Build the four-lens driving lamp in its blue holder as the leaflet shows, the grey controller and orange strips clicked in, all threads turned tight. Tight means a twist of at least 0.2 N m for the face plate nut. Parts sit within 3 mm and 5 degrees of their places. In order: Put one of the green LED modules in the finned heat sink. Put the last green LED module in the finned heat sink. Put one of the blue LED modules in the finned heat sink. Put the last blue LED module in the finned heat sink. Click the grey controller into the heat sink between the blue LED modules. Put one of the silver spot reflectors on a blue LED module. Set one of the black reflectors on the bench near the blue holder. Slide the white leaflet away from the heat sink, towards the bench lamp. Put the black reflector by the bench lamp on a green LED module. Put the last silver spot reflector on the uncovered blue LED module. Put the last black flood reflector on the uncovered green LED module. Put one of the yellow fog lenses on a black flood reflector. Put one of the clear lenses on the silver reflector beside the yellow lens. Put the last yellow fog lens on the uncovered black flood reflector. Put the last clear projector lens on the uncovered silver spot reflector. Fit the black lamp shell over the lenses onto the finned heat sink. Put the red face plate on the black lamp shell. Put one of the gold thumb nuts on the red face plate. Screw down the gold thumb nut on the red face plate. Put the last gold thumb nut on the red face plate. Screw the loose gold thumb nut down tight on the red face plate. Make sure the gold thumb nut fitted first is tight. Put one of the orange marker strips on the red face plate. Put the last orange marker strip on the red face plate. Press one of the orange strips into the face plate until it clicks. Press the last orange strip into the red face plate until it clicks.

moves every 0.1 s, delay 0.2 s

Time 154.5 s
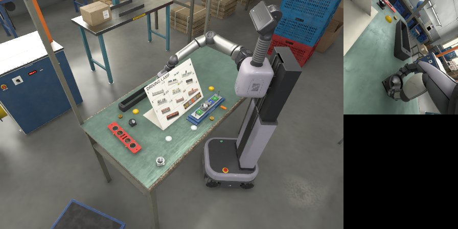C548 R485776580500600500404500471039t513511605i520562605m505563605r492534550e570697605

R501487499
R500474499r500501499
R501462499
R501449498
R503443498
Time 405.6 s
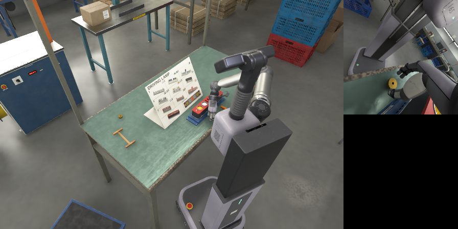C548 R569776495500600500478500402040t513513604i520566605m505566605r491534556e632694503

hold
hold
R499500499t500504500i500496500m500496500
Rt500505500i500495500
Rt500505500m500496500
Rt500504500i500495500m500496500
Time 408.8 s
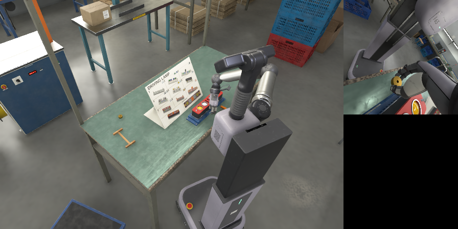C548 R570760496500600500478500402020t513523604i520555605m506555605r492535547e637689500

R512488538499513499500
R514496542500514499500
R514499543500515499500
R515499543500514500500e503507500
R514499543500514500500
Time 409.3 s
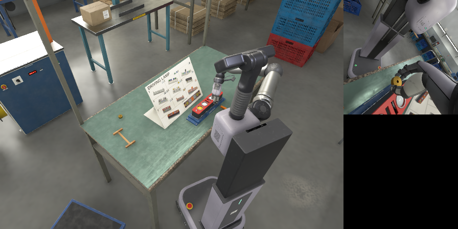C548 R574751509500600500464500407020t513523604i520555605m506555605r491536546e641687497

R514499543501515500500
R514500543501515500500t502516495i498491497
R514500542501515500500t502518494i498489496m499492497
R514502541500514500500t502520493i498488496m499491496
R512506535500512499500t502522492m499490496
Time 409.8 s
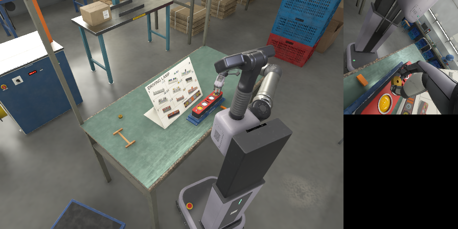C548 R580751528500600500444500417020t513523604i520555605m506555605r491536546e640689498

R509510528499509499500
R505512517499506499500t502521493
R502511508
hold
R500502500
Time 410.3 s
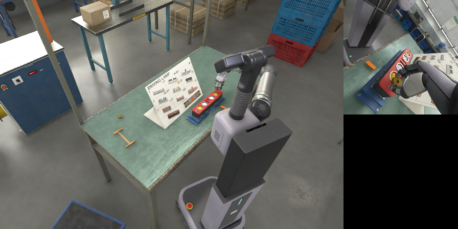C548 R585754542500600498431499428019t513523604i520555605m504555604r491536546e635692501

hold
hold
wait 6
R499500499500500499500
R499502499499500498500
R499504500
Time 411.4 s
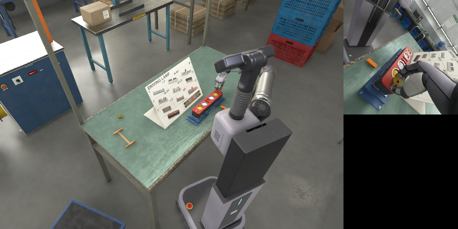C548 R586756543501600498430499428019t513523604i520555605m504555604r491536546e634693501

R499505500
R500504499
R500502499
hold
Rt501521493i498488496m501491497
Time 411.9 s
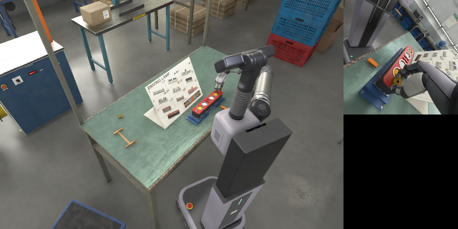C548 R586758543502600497430499428019t513523604i520555605m504555604r491536546e633693502

R499499499
hold
Rt501520493
R500501499t501518494i499489497m500492497
R500503499500502501500t501517495i499490497
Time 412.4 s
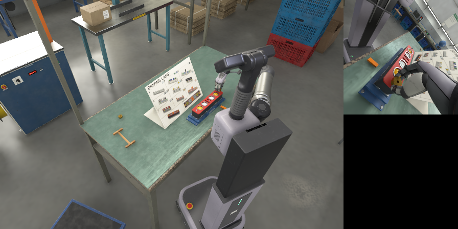C548 R586758543502600497430500428019t513523604i520555605m505555605r491536546e633693502

R500503499500511501500t501516495m500493497
R500501499501524501500
R500499499501540500500t500511497i499493498m500496498
R500499499501552500500t501510498e544500475
R500499499500558500500i498493498
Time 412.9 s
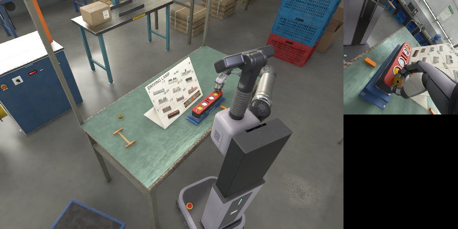C548 R586759543501600497419499441019t512523604i520554605m506556605r491536546e636694501

R500500499500560500500t503513497i498492498m499494498
R500500499500556501500t503514496m499493498
R499499499500552501500t503515496i498491497m499492498
R499499499500545501500t503514496i498490497
R499499500500540501500
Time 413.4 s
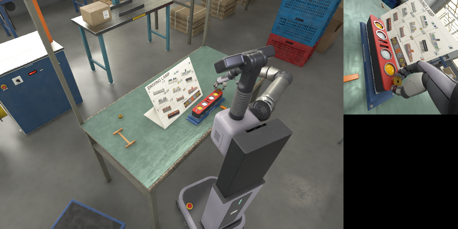C548 R586759543499600497402500520020t512523604i520555606m505556605r491536546e653692489

R499499500500532501500e503487493
R499499499500524500500t501511497i499493498m500495498
R500499499500514500500t500504499i500498499m500499499
Rt500499500i500501500m500501500
Rt500498500i500502500m500502500
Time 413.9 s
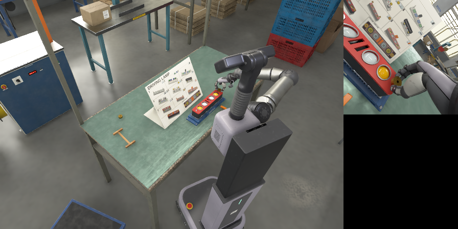C548 R586759543497600498425499566020t513523604i520555605m505556605r491536546e657688484

Rt500497500i500503500m500503500
Rt500496500i500504500m500504500
Rt500495500i499506500m500505500r500499504
Ri499504500m500503500r500498506
Ri500502500r500498507
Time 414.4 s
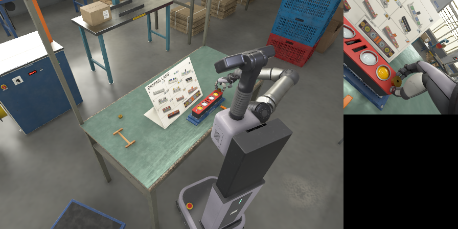C548 R586759543497600498427499568029t512519604i520560605m505560605r491536546e657687484

hold
Rr500500503
R499500499501494500500
R498500499501487499500
R499500500501477499500r500500501
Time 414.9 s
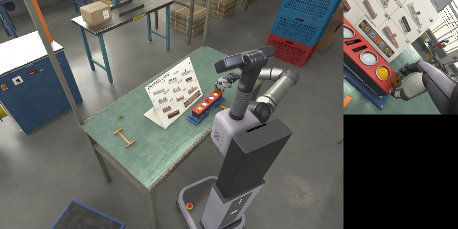C548 R586759543497600498426499568034t512516604i520563605m505562605r492534554e657687484

R499500499500468499500
R499499499500459499500
R499499499500452500500
R498498499501445500500
R498498499501440501500
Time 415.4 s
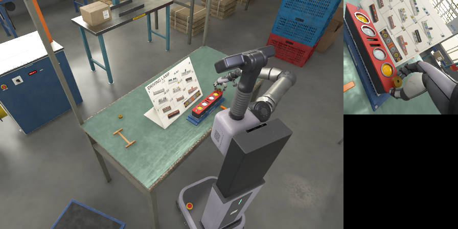C548 R586759543500600498405501532034t512516604i520563605m505562605r492534555e656691486

R498498499501437501500
R498499499501437501500
R498499498501445501500
R499499498500456501500
R500499498500473500500
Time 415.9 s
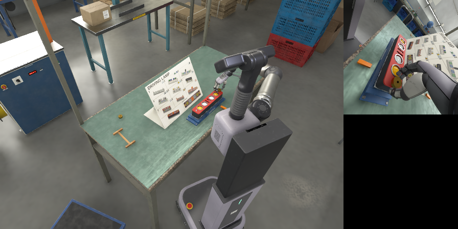C548 R586759543501600500416500446034t512516604i520563605m505562605r492534556e642692498

R500499499500487500500
R500499499
Rt500504500i500495500m501496500
Rt500505500i500494500m501495500
Rt500505500i500494500m500495500
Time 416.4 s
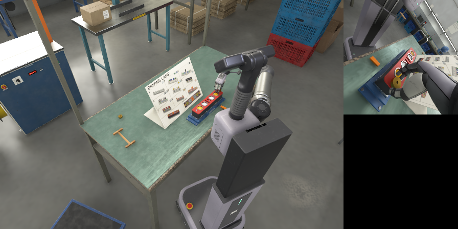C548 R585759543500600500437499423034t512516604i520563605m505562605r492534556e633693502

Rt500504500i500494500m500495500
Rt500499500i500494500m500495500
Rt500499500i500494500m500495500
Rt500504499i499498499m500499499
Rt501512497i499497498m500498498r500500498
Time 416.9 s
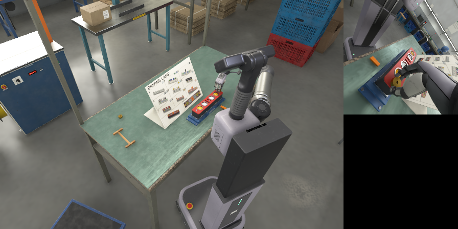C548 R585759543500600500437500423023t512519605i520554606m506555606r492534556e633693502

Rt502518496i499494498m500495498
Rt502517496i499493498m499494498r500500497
Ri499492498m499493498
Rr500500498
Rm500493497r500500498
Rr500500498
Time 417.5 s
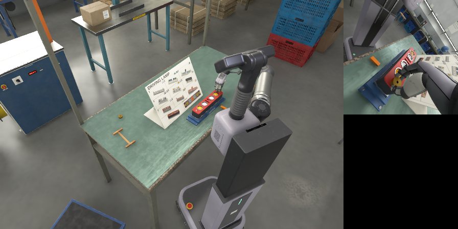C548 R586759543500600500436500423020t512522604i521553605m505555605r492534552e633693502

hold
Rr500500498
hold
hold
Rr500501498
hold
R500499498
hold
Rr500501499
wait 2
Rt501508498i499496499m500497499
Rt501500500i500500501m500499500r500499501
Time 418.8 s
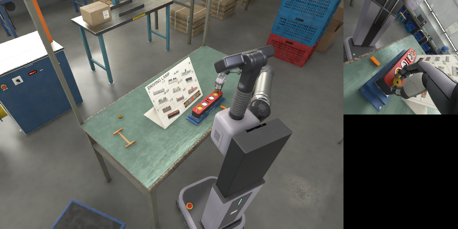C548 R586759543500600500436500423021t512521604i521554606m505555605r492535547e633693502

Rt500499500i500502500m500501500
Rt500498500i500503500m500503500
Rt500497500i500504500m500504500
R499499499t500495500i500508500m500506500r500500502
Rr500499504
Rt501498500r500499505
Rt501500500r500499505
Rm500501500r500500504
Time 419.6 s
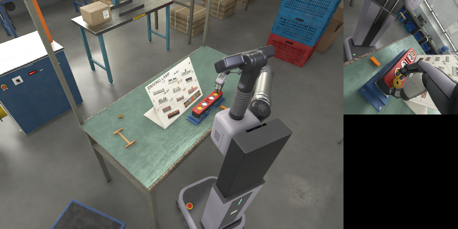C548 R586759543500600500436500423033t512516605i521561606m505561605r492534549e633693502

Rt500501500i499500500
hold
hold
hold
Re503505499
Re505509499
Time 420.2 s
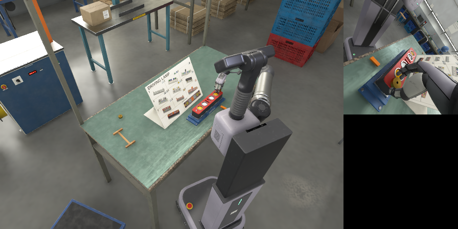C548 R586759543500600500436500423034t513516605i520563606m505563605r492534555e633693502

Re506512499
hold
hold
hold
hold
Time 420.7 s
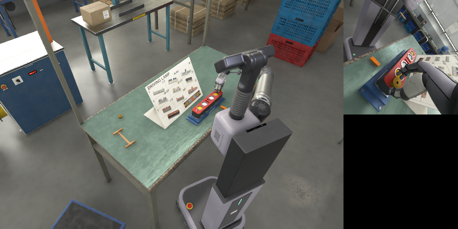C548 R586759543500600500436500423034t513516605i520563606m505563605r492534555e634696502

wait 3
R500499499501499500500t500505500i500494500m500495500
hold
Rt500505500i500494500m500495500
Rt500505500i500493500m500495500
R499499499t500499500i500493500m500495500
Ri500493500m500495500
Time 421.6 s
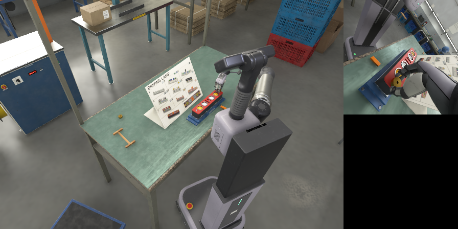C548 R586759543500600500437500422024t513520605i520556606m505557605r492534555e634696502

Rt500506499i500497499m500499499
Rt501514497i499496498m500498498r500500498
Rt501518495i499494497m500496497
Rt501513497i499494498m500496499r500500497
Rt501511497m500495499
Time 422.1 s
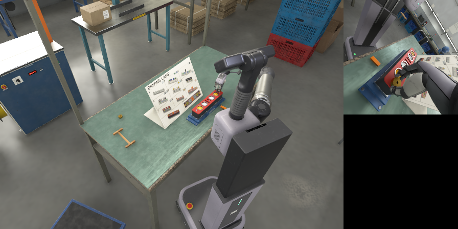C548 R586759543500600500437500422021t513521605i520554606m505555605r492534554e634696502

R499499499500506500500t501511497r500500498
R499499499500517500500t501512497i499493498m500495498r500500498
R499499499500532500500r500500498
R499499499500546500500t502513497r500500498
R499499499500556500500r500501498e543502474
R499499500500560500500r500501498
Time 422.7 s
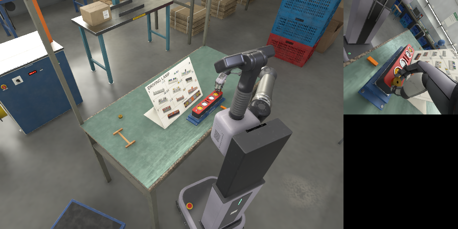C548 R586759543500600500429500430020t512522604i521553606m505555605r492534551e638696500

R499499500500559501500t502514496i498492497m500494498
R499499500501556501500t502515496i498491497m500493498r500501499
R499499500501551501500r500501499
R499499500500546501500m499493497
R499499500500542501500r500501499
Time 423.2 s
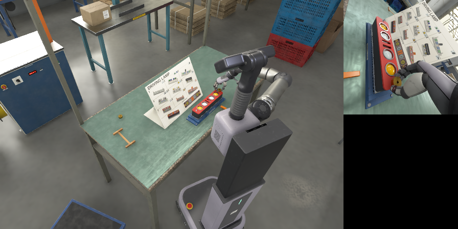C548 R586759543501600500401501512020t513522604i521554606m506556605r492535548e655696489

R499499500500540501500e506500493
R499499500500540500500
R500499500500542500500
R500499501501545500500
R500499501501549500500e488494512
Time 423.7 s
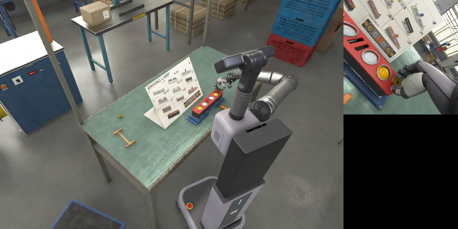C548 R585759543500600500428500569019t513522604i520554606m505555605r492536547e659695484

R500499501501554500500
R501499501501558500500
R501499500501561500500
R501499500501562500500
R501499500501558500500t501508498i499495499m500497499
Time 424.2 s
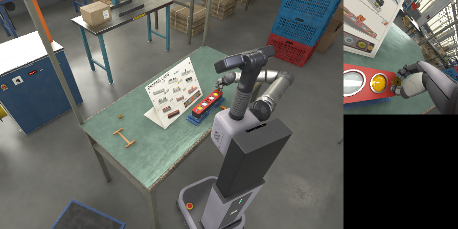C548 R585759543500600499493501600019t513522604i521554606m505555604r492536547e653691490

R501499500501549500500t499500500i500501500m500501500
R500499499501528500500t500499500i500502500m500502500
R500499499500502500500t500498500i500503500m500503500
R500499499500475500500t501498500i500504500m500504500e519505491
R500499499500456500500t500496500i500508500m500506501r500499502
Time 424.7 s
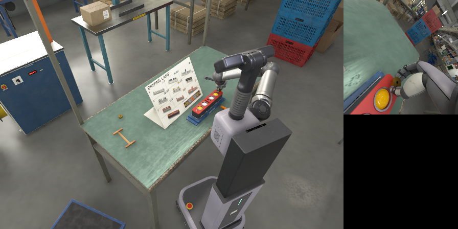C548 R586759544500600500565500576023t513520605i521555606m505555604r492536547e636686499

R499500498500444500500t500496500i500506500r500499504
R498499498500439500500t499498500r500499504
R498499498500439500500i499501500r500499505
R498499498500441500500r500499504
R499499499501446500500t500501500r500499504e525518479
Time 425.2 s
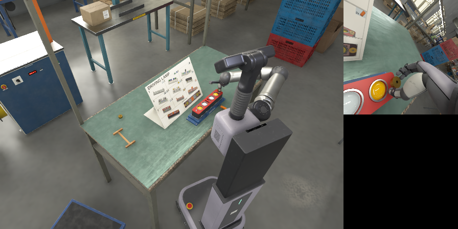C548 R586759544500600499511500599034t513515605i521562606m505562605r492535550e649689492

R499499499501451501500
R499499500501455501500
R499499500500458500500
R499499500500460500500
R499499499500461500500
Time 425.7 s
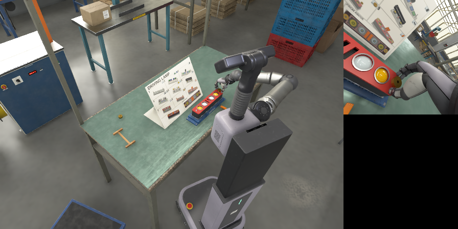C548 R585759543500600500437500578034t513516605i520563606m505562605r492534555e659695484

R499499499500458500500
R499499499500455500500
R499499499500449500500
R499499498500444501500e472502525
R498499498500440501500t500506500i500494500m501495500
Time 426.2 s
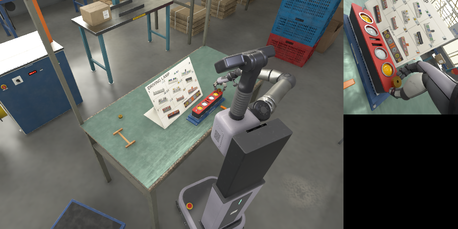C548 R586759543501600500404501527034t513516605i520563606m505562605r492534555e656695487

R498499498500438501500
R498498499500443501500t500506500i500494500m500495500
R499498499500452500500t500505500i500494500m500495500
R499499499500466500500t500500499i500494500m500495500
R500499498500481500500m500494500
